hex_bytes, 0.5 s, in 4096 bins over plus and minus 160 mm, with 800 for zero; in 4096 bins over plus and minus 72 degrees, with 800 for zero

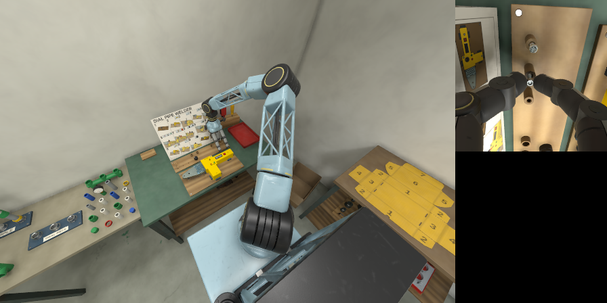R -90 824 792, 5 100 -8, 54 -9 -84, 6, tips 0 -17 176, 30 118 162, 0 12 178, -30 115 165. Base. Camera 875, 0 77 63, 100 0 0

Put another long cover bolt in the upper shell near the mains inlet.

80787E607800800800FC28008008008008008008008008008007F480E800800800
